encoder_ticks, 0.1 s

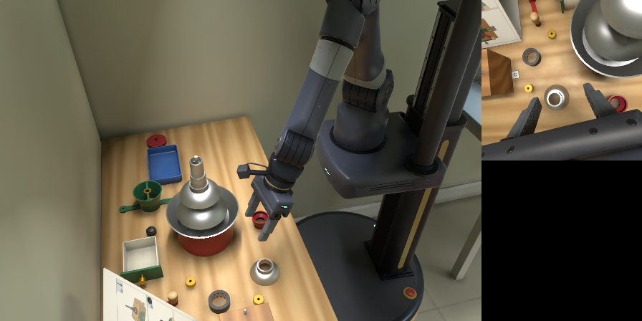R joints -44 35 105 -31 23 -121, 414 282 153, 38 9 -92, 22 -98 0, 70. Torso joints 524. Camera 533 939 942, -10 -74 -66, -99 15 -3
1545,2441,3248,1691,2310,667,70,524

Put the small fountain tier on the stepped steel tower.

1519,2517,3218,1757,2290,597,70,524
